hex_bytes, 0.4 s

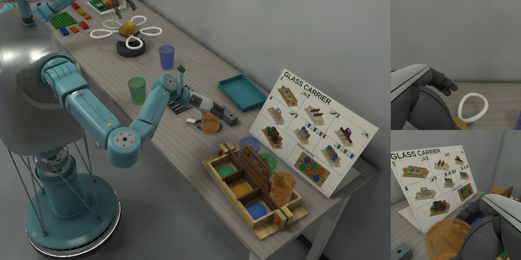R 64 909 1041, 35 79 50, 83 0 -56, 70, tips 14 5 125, 21 90 126, 4 90 125. L -321 855 1688, 55 77 -34, -53 0 -85, 91, tips 15 6 124, 21 -99 126, 4 -100 125. Base. Camera 1086, 1 70 72, 100 -1 0

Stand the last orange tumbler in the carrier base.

6C89A56BB7D37FE83E6D580A7F07F38008008008008008008008008008008008000EF800800800800800800800800800800800800
